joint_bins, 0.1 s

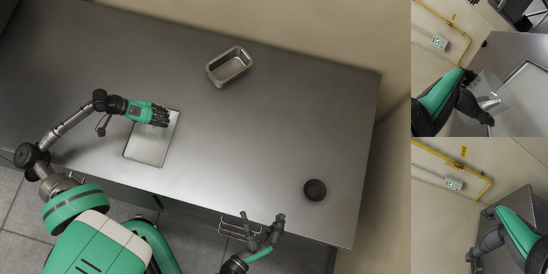R joints 57 53 -28 137 27 -58 153, 542 -95 308, 54 83 13, 83 -50 -27, 96, tips 15 -12 123, 21 106 124, 4 106 125, -13 107 122, -28 104 102. L joints -29 55 62 124 104 -65 -51, 420 397 97, 42 -4 -91, -61 73 -31, 91, tips 16 15 122, 21 -92 126, 4 -90 125, -13 -88 122, -28 -87 110. Torso joints 171. Camera 324 -158 1481, 16 28 -95, 87 -48 0

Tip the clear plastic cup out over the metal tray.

128 128 128 128 128 128 128 255 128 128 128 128 128 128 128 128 128 128 128 128 128 128 128 127 123 129 134 123 130 125 202 128 128 128 128 128 128 128 128 128 128 128 128 128 128 128 128
